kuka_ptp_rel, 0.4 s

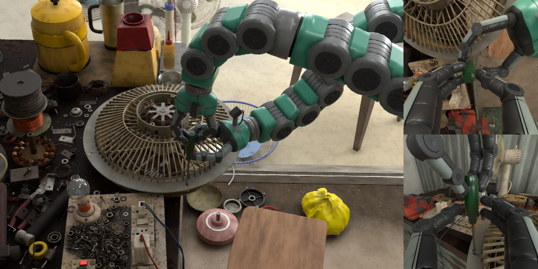R joints -28 19 8 24 141 22 -84, 787 242 186, 64 76 3, 76 -64 3, 31, tips 0 -24 146, 12 24 147, -12 23 146. L joints 1 18 1 7 -1 31 9, 787 247 227, 8 1 -100, -98 -20 -8, 11, tips 0 14 144, 12 -16 146, -12 -12 146. Camera 435 1195 1163, 24 -70 -67, -94 -35 3

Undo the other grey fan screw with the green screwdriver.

R: GRIP(31.1)
L: PTP_REL {A1 -3.74, A2 0.58, A3 1.73, A4 -1.03, A5 -3.61, A6 1.13, A7 48.48}
L: GRIP(0.0)
